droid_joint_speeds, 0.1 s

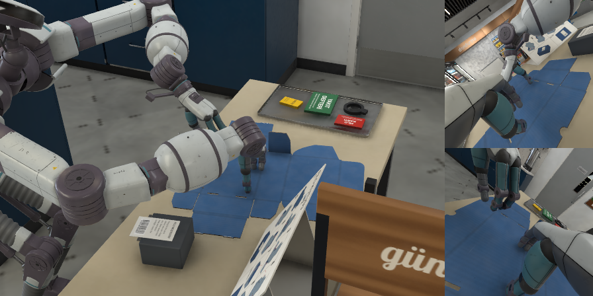R joints 117 28 -80 71 107 -66 -48, 870 -9 22, 2 1 -100, 7 100 1, 90, tips 21 2 153, 30 113 155, 6 113 154. L joints 131 52 -98 125 46 -57 62, 722 73 80, 23 -5 -97, -87 43 -23, 30, tips 21 -33 153, 30 -83 155, 6 -84 154. Torso joints 277. Base. Camera 1119 -1366 1084, -20 80 -57, 98 21 -4

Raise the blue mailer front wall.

[0.01, 0.00, 0.00, 0.00, 0.00, 0.00, 0.00, 0.24, 0.000, 0.000, 0.000, 0.000, 0.000, 0.000, 0.000, 0.000, 0.000, -0.35, -0.26, 0.09, 0.39, -1.07, -0.84, 0.99, 0.75, 0.000, 0.000, 0.000, 0.000, 0.000, 0.000, 0.000, 0.000, 0.000, -0.005, 0.000, 0.000, 0.00]
